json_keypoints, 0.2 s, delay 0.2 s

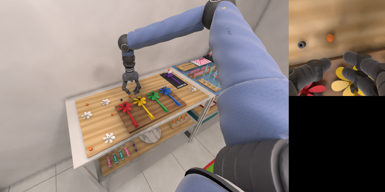R 784 -284 91, -1 -1 -100, -21 -98 1, 19, tips 0 -22 177, 15 20 178, -15 20 178. Base. Head -28 41. Camera 131 -45 659, 66 -35 -66, -47 -89 0
{"arm": {"points": [785.8, -283.1, 210.8, 788.6, -264.5, 90.7, 780.2, -302.9, 91.0], "thumb": [0.0, -21.5, 177.0], "index": [15.2, 20.3, 178.1], "middle": [-15.2, 20.2, 178.2]}, "base": [0.0, 0.0, 0.000], "head": [-0.484, 0.718]}

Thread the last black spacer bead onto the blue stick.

{"arm": {"points": [816.9, -207.2, 181.9, 821.6, -187.1, 62.0, 813.2, -225.5, 61.7], "index": [15.2, 20.1, 178.2], "middle": [-15.2, 20.1, 178.3]}, "base": [-0.1, -0.1, 0.000]}
